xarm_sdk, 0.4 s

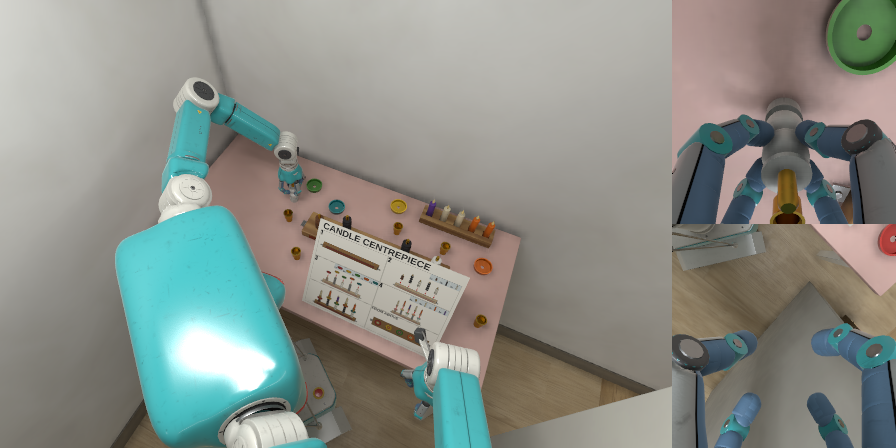R 336 -299 316, 0 1 -100, 55 -84 -1, 51, tips 0 -32 124, 33 0 123, 0 32 123, -32 0 123. L 357 492 63, 1 0 -100, 99 14 1, 24, tips 0 19 123, 18 0 123, 0 -18 123, -20 0 123. Base. Camera 106 -351 1177, 24 48 -84, 89 -45 0
right.set_servo_cartesian([336.3, -299.3, 315.7, -179.6, -0.1, 33.2])
right.set_gripper_position(346)
right.move_thumb(0.0, -32.2, 123.5)
right.move_index(32.6, 0.0, 123.2)
right.move_middle(0.0, 32.5, 123.1)
right.move_ring(-32.2, 0.0, 122.9)
left.set_servo_cartesian([357.0, 492.4, 62.7, 179.7, 0.2, 98.0])
left.set_gripper_position(162)
left.move_thumb(0.0, 19.4, 122.9)
left.move_index(18.0, 0.0, 123.1)
left.move_middle(0.0, -18.0, 122.7)
left.move_ring(-19.5, 0.0, 122.8)
base.move(0.0, 0.0, 0.0)

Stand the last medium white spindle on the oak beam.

right.set_servo_cartesian([336.5, -299.4, 315.6, -179.6, -0.1, 33.2])
right.set_gripper_position(345)
right.move_index(32.5, 0.0, 123.3)
right.move_middle(0.0, 32.2, 123.0)
right.move_ring(-31.7, 0.0, 122.7)
left.set_servo_cartesian([408.9, 462.3, 94.6, 179.7, 0.2, 107.0])
left.set_gripper_position(61)
left.move_thumb(0.0, 4.8, 115.3)
left.move_index(-3.7, 0.0, 111.1)
left.move_middle(0.0, 3.3, 111.0)
left.move_ring(0.3, 0.0, 112.0)
